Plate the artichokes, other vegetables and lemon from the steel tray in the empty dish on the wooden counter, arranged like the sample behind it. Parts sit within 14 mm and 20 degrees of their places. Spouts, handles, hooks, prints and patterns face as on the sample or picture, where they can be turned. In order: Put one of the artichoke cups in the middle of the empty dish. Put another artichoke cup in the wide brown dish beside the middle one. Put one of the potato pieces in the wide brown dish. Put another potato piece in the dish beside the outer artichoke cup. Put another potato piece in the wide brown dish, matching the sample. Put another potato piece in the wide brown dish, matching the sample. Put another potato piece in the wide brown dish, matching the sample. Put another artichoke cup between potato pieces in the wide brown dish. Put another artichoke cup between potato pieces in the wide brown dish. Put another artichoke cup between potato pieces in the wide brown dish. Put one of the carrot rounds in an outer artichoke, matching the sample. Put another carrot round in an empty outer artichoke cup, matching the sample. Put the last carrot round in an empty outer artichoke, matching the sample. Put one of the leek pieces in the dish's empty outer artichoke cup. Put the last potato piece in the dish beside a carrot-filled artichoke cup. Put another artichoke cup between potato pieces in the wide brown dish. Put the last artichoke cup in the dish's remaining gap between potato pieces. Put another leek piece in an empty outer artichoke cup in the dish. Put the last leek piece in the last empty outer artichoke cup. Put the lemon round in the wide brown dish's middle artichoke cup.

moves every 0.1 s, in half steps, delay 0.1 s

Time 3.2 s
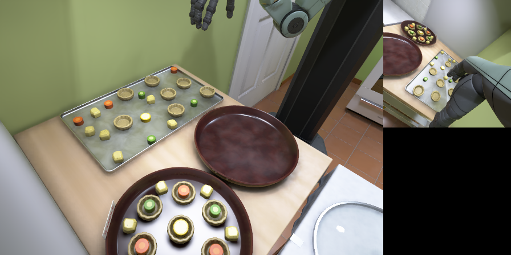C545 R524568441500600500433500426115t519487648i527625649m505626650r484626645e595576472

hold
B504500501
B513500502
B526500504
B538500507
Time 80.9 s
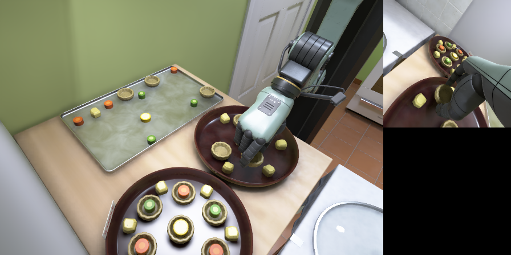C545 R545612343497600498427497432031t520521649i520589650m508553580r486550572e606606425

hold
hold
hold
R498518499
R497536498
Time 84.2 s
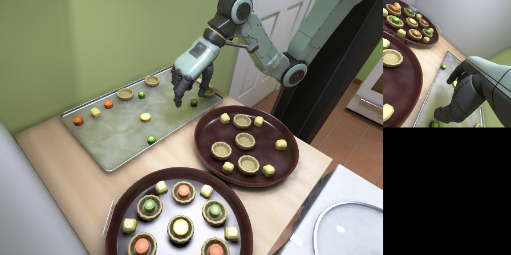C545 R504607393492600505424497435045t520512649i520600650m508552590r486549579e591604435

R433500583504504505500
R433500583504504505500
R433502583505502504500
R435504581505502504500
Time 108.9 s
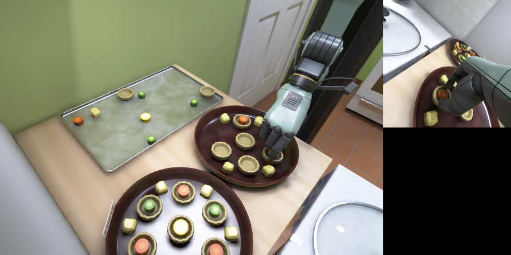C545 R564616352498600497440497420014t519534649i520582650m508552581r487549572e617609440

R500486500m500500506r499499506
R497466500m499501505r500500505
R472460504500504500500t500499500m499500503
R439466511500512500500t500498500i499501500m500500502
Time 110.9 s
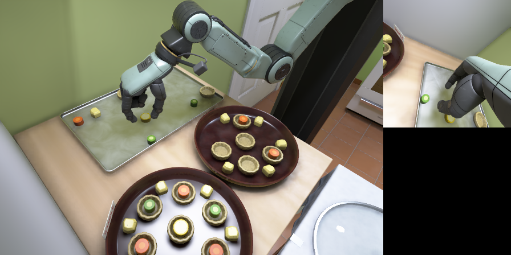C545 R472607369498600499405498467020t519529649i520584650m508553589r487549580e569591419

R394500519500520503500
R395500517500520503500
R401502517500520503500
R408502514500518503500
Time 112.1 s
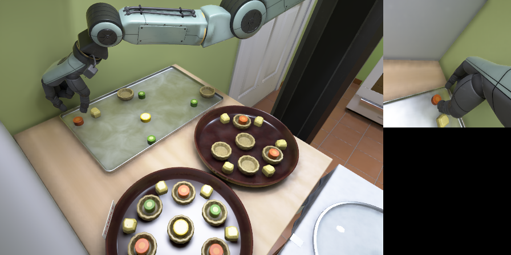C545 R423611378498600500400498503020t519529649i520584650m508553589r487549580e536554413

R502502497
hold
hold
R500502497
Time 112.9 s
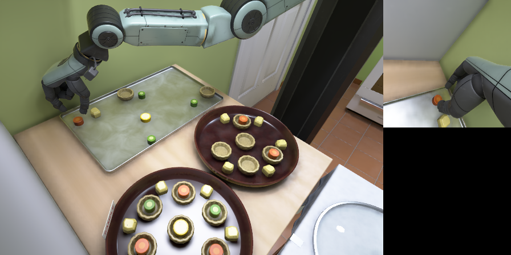C545 R423612378497600500400497503020t519529649i520584650m508553589r487549580e536554412

R502538501
R502542501
R500534500t500502500i500499500
R500522500t500505500i500496500
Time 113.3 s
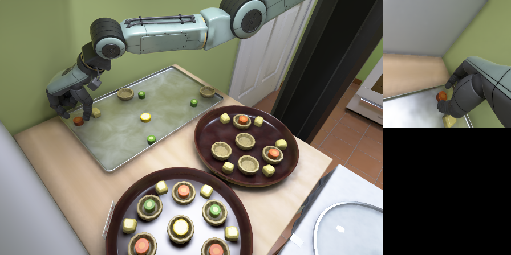C545 R424619378497600500400497503020t519529649i520584650m508553589r487549580e536554412

R500512500
Rt500504500i500495500
Rt500504500i500495500
Ri501495500
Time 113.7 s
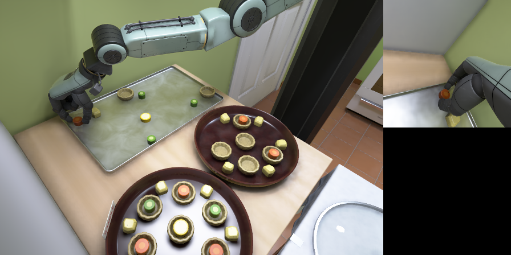C545 R424622378497600500400497503013t519534649i520580650m508553589r487549580e535553412

Rt500501500i500498500
Rt500502499i500497499m500500499r500500499
Rt500504499i500495499m500500496r500500496
Rt501506499i501494499
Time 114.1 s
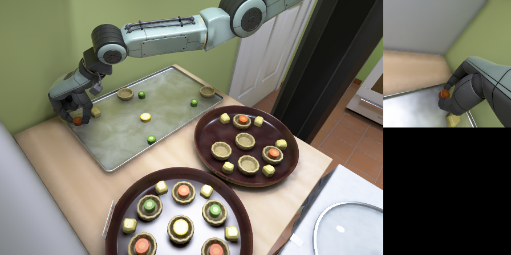C545 R424622378497600500400497503011t519535649i520578650m508553589r487549579e535553412

Ri501495499m500500496r500500496
Rm500500496r500500497
Rm500500496r500500497
Rt500505499m500500496r500501497
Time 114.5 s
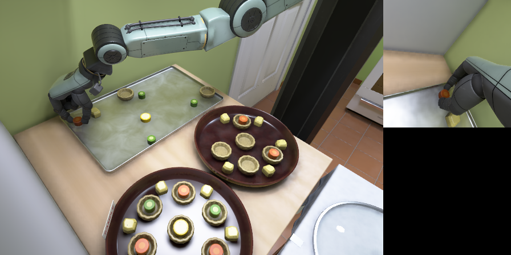C545 R424622378497600500400497503010t520536649i521577650m508553583r487549574e535553412

R499498502
hold
hold
hold
R500478500
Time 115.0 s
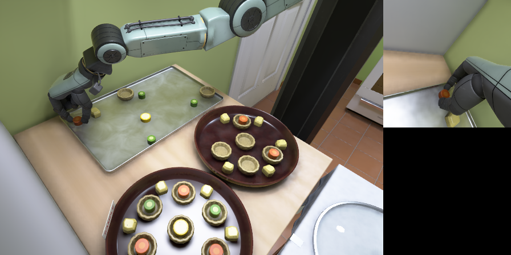C545 R424621378497600500400497503010t520536649i521577650m508553580r487550572e535552412

R503458500
R515454497500496500500
R528456494500492500500
R535460491500490500500
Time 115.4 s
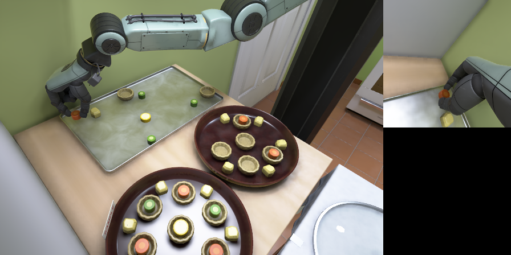C545 R425614378497600500400497502010t520536649i521577650m508553580r487550572e537557413

R547468488501488498500
R561478487501486498500
R571484484500484500500
R582488480500484500500
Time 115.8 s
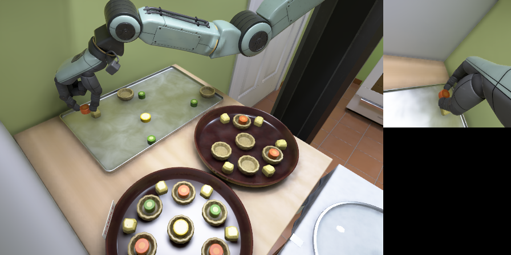C545 R435607375496600500400496493010t520536649i521577650m508553580r487550572e545569414

R593494478500482497500
R598498478500480497500
R598500478501480498500
R600502476501480498500
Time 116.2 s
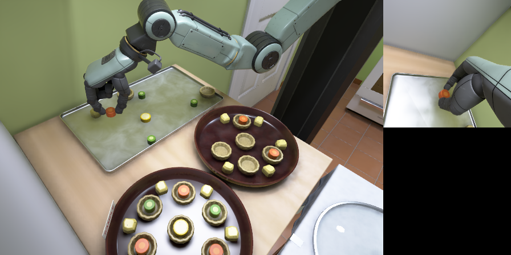C545 R455605371496600499402495479010t520536649i521577650m508553580r487550572e558582416

R600502476501480496500
R601502474501480496500
R600502476500480497500
R600502476500480497500
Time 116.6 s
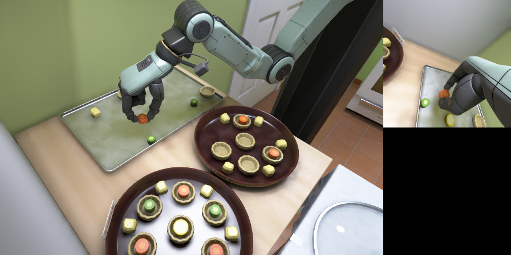C545 R477605366496600499406496465010t520536649i521577650m508553580r487550572e571592417

R601500477500480497500
R601502477500480497500
R600502476501480498500
R600504476501480498500
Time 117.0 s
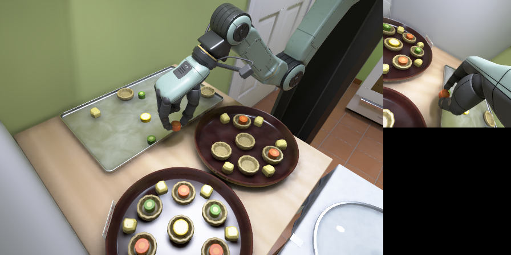C545 R499605361496600498413496451010t520536649i521577650m508553580r487550572e583599420

R597506476500480497500t501505499i500496499
R587508479500480497500
R575510482500480497500
R554514486500484497500
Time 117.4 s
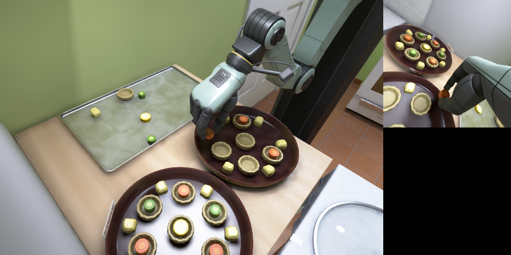C545 R520606356496600498421496439010t520536649i521577650m508553580r487550572e595603423

R532516492501488498500
R514510495
hold
hold
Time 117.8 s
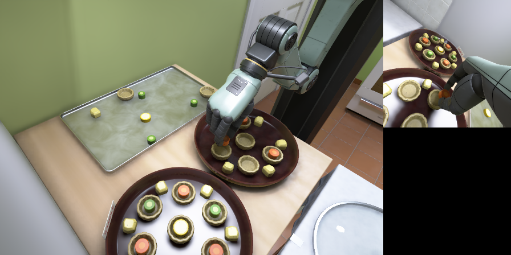C545 R528608354497600498427496432010t520536649i521577650m508553580r487550572e599605425

R500504500
R500516500498500499500
R498530499
R497530500
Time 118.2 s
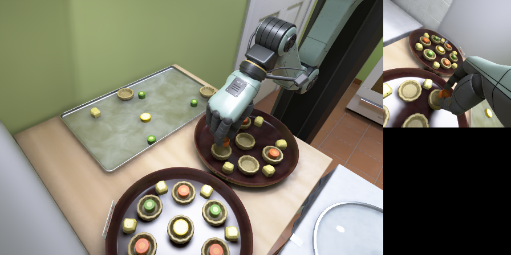C545 R528610354498600498427497432010t520536649i521577650m508553580r487550572e599605426

R499524502t501504499i501497499
R500514500t500501500i500499500
R500508500t500499500i500501500
hold
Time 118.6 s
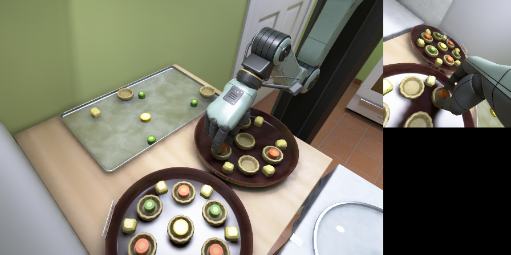C545 R528615354498600497427497432010t520536649i521577650m508553580r487550572e602606428

Rt500499500i500501500
Rt500499500
Rt500497500i499503500
Rt500495500i499503500
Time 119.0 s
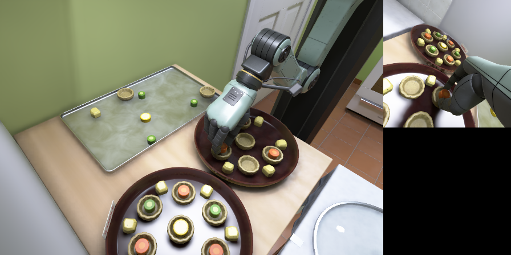C545 R528616354498600497427497432012t520534649i521579650m508553580r487550572e602606428

Rm500500502r500500501
Rt500498500r500499504
R500496500m500501504r500499506
R500480500m500502504r500499506
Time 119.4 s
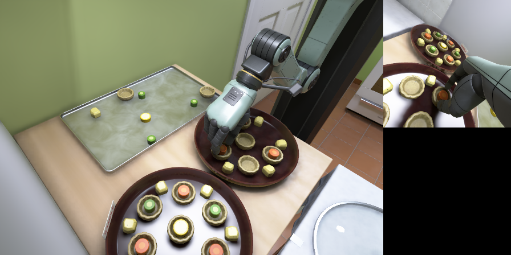C545 R528616354498600497427497432018t520530649i520582650m508553581r487549573e602606428

R493464502m500501504
R468462505500498500500r500500502
R441470510500496500500i500501500m500500502r500500501
R422480513501496498500t500497500i500503500m500500502
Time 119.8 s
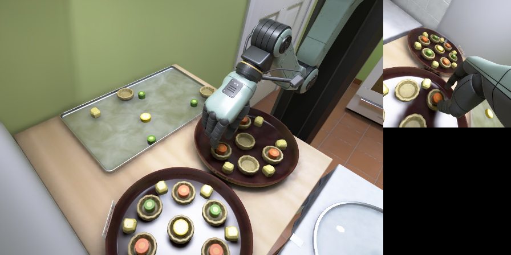C545 R525610354497600497427496432019t520530649i520582650m508554586r487548579e597605425

R412488515501496498500
R409494516500496500500t500498500m500499502
R408498517499496502500
R408502517499496502500
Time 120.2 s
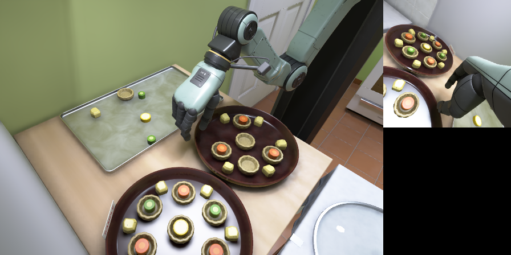C545 R506607358499600498430498429023t520527649i520585650m508554588r487548579e584600422

R409504516500496503500m500499501
R419508513500496503500
R432510513
R453514509499498502500
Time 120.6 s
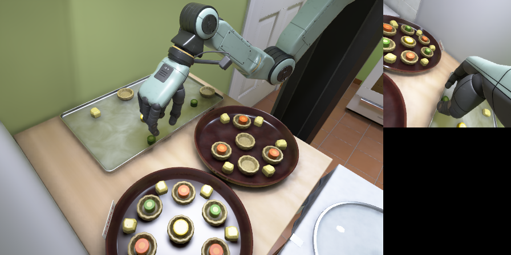C545 R487608361499600498432498427022t520527649i520585650m508552590r487548579e572593421

R472516504499498502500
R489512501
hold
hold
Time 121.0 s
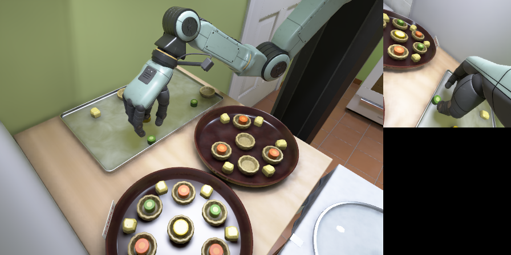C545 R479611362499600497433497426022t520527649i520585650m508552590r487548579e567591421

hold
R501522498
R501542498
R500544500
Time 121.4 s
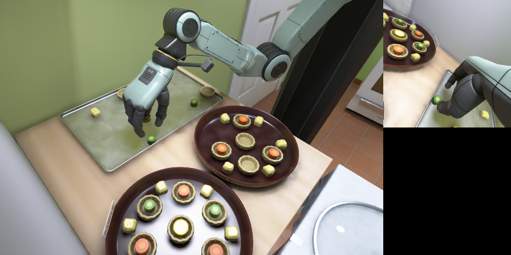C545 R479612362498600497433497426022t520527649i520585650m508552590r487548579e568592422

R500534500t500502500i500497500
R500522500t500506500i501493500
R500512500
R500506500t500505500i501493500
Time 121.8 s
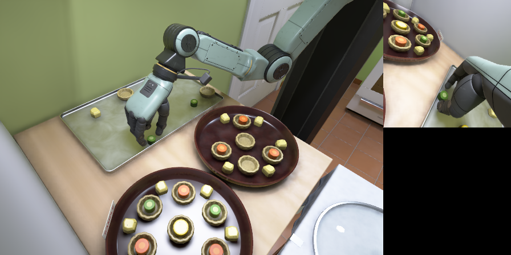C545 R479620362498600497433497426019t520529649i520582650m508552590r487548579e571593423

Rt500505500i500494500
Rt500504500i500494500
Rt499504500i500493500
Rt500502499i501496499m500500499
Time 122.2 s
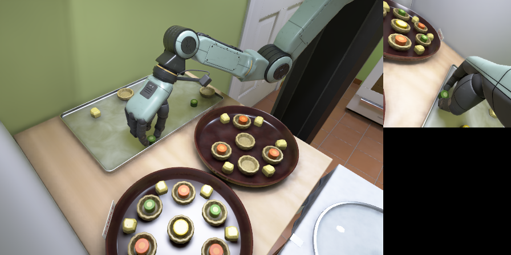C545 R479621362498600497433497426010t520535649i521575651m508552590r487548579e571593423

Rt500505498i501494497m500500497r500500497
Ri501495498m500499496r500500496
Rt501509499i501493499m500500496
R500496500m500500496r500500497
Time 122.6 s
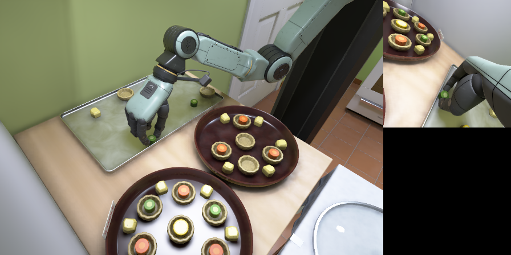C545 R479621362498600497433497426008t519535648i521573650m508552587r487548577e571593423

R500480500m500500496r500500497
R504460498
R519446495t501507498i501492498m500501497r500501498
R539444489
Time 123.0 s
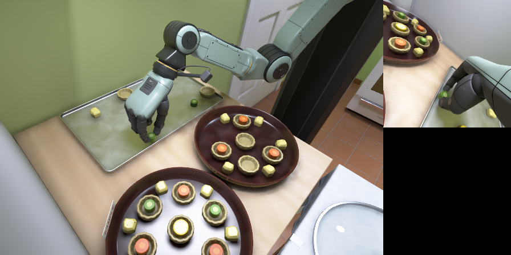C545 R480617362498600497433497426007t519536649i521573651m508552582r487548573e570593422

R562456479500498500500
R581470474r500501499
R589482473
R590490471
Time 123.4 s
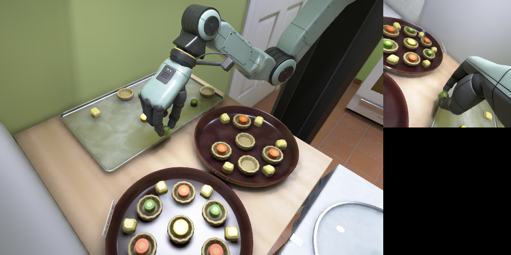C545 R492607358497600497433496425008t519536649i521573651m508553580r487550572e575595421

R590496471
R592500473
R592502473
R590500471
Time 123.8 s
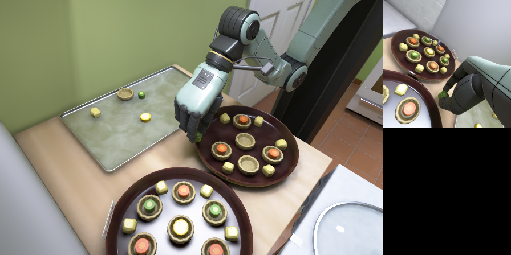C545 R512605352497600497433496425008t519536649i521573651m508553580r487550571e587600420

R590502471
R589504473
R581506477
R569510480
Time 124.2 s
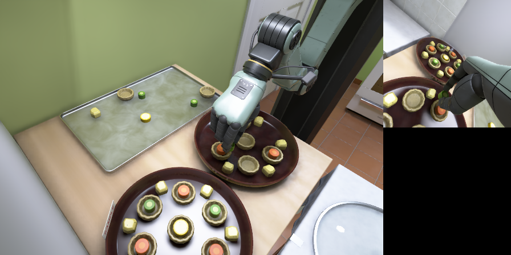C545 R533606346497600497433496426008t519536649i521573651m508553580r487550571e597604421

R548514484
R529514489
R514510495
Rt502507499
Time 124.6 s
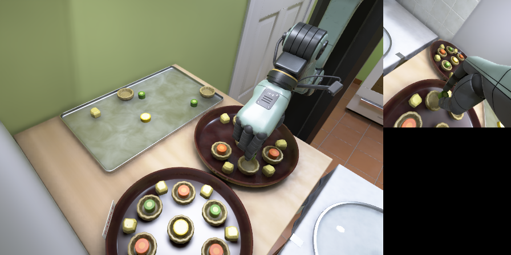C545 R544608343498600497433496425008t519536649i521573651m508553580r487550571e604605423

hold
hold
hold
R500516500
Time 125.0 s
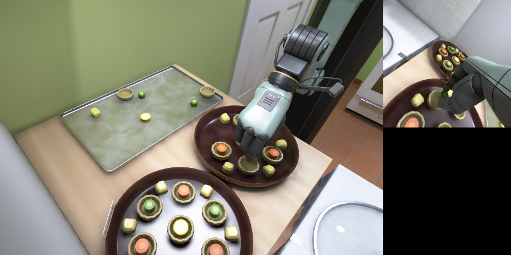C545 R545609343498600497434496425008t520536649i521573651m508553580r487550571e604605423

R500530500
R500530500
R500522500t501505499i500495499
R500514500t500502500i500498500
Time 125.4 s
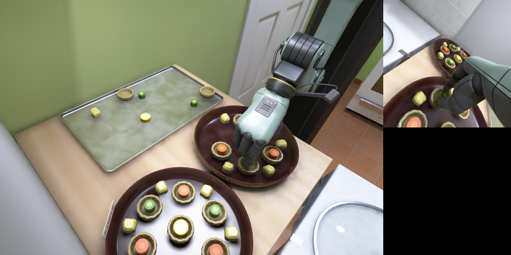C545 R545614342498600497434497425008t520536649i521573651m508553580r487550571e606606426

R500508500t500499500i500501500
hold
Rt500499500
Rt500499500i500501500
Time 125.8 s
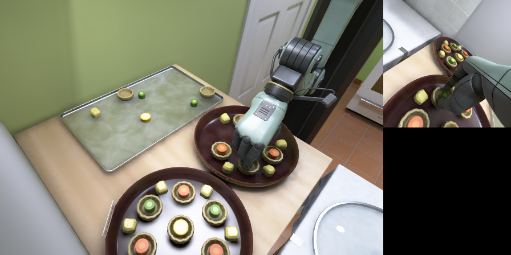C545 R545616342498600497434496425010t520534650i521574651m508553580r487550571e606606427

Rt500497500i500503500
Rt500494499i499508499m500500502r500499502
Rt500493499m500499506r500499505
Rt500496499i499504499r500499506
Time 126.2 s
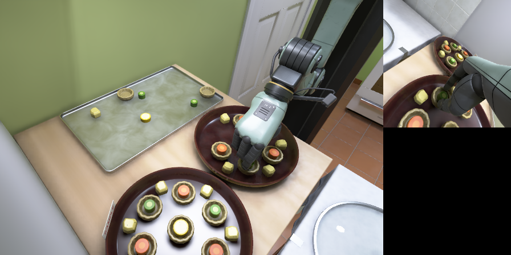C545 R545616342498600497434497425017t520530649i521579651m508553581r487550572e606606427

R500496500t500501500m499500506r500499505
R499480502t500504500i500499500m499500503r500499503
R492462504i500499500m500500503r500500502
R465460513500502500500
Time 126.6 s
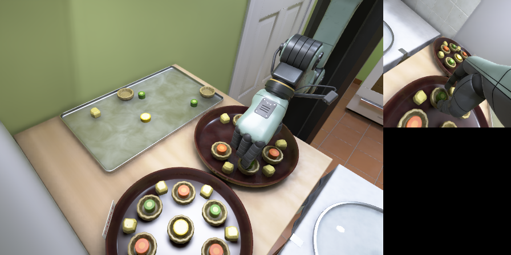C545 R544613343498600497434496425018t520530649i520582650m508552588r487548578e606606426

R435470525502504501500t500498500i500501500r500500501
R412482535500504500500t500494500i499505500
R402490538500504500500
R398494540500504500500
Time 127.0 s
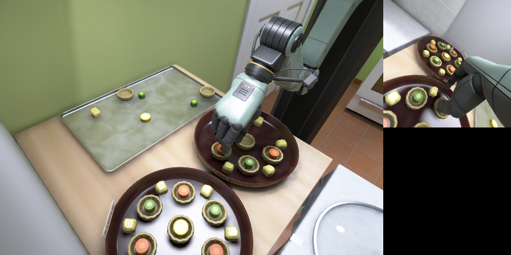C545 R529607349498600497432496427021t520528649i520584650m508552589r487548580e598604422

R398498540500506500500
R397500542
R398500540500504503500
R400500541500506503500
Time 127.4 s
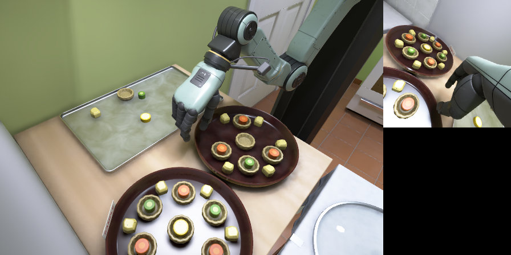C545 R506607358499600497429497429024t520526649i520586650m508552589r487548580e586600422

R400500541
R398498540502504501500
R398498540499506502500
R398500540499506502500
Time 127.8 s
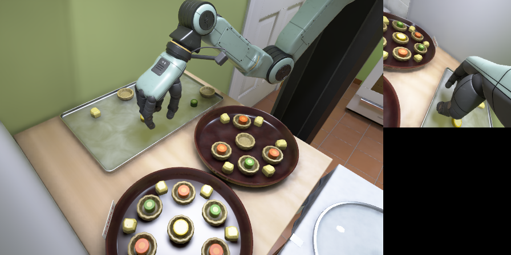C545 R483606367498600498427497432024t520526649i520586650m508552589r487548580e572594423

R401500540500504503500
R399500538500504503500
R398500540500506503500
R398500540500506503500
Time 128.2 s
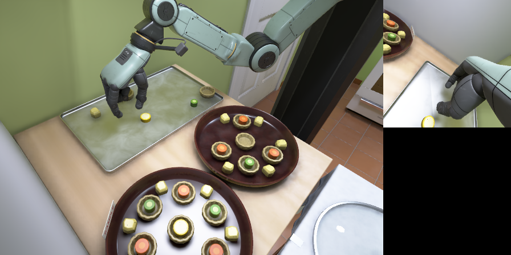C545 R461607376498600498425497434024t520526649i520586650m508552589r487548580e558585424

R402504538500506503500
R411508533
R425510528499504502500
R447514520500504503500
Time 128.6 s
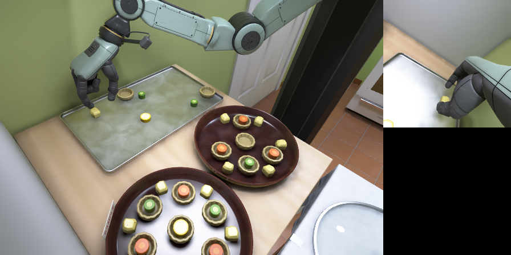C545 R440608384498600498423497437024t520525649i520586650m508552589r487548580e544572427

R467518513500504503500
R485512503
hold
hold
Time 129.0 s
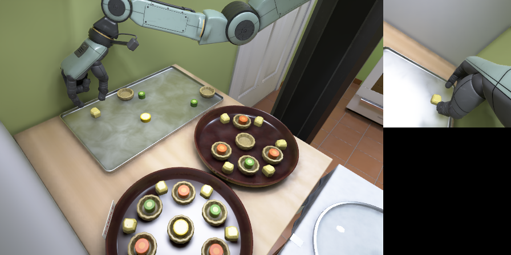C545 R433611387498600498421497438024t520525649i520586650m508552589r487548580e539566428

hold
R501522498
R502544497
R501546498
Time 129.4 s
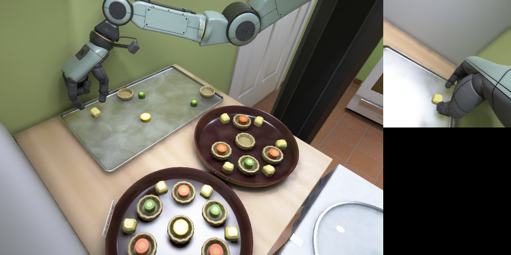C545 R433614387498600498421497438025t520525649i520586650m508552589r487548580e539566428

R500536500t500503500i500497500
R502524501t500506500i501494500
R503512500i501494500
Rt500505500i501494500
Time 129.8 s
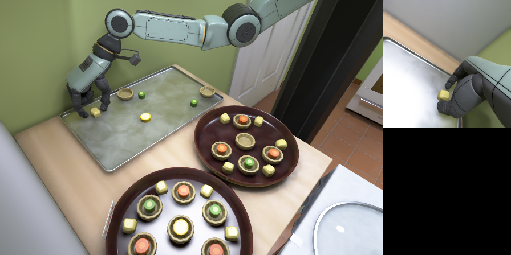C545 R433621387498600498421497438019t520529649i520583650m508552589r487548580e540567428

Rt499504500i500494500
Rt499504500i500494500
R500500500t500504500i501494500
Rt500501499i500497499
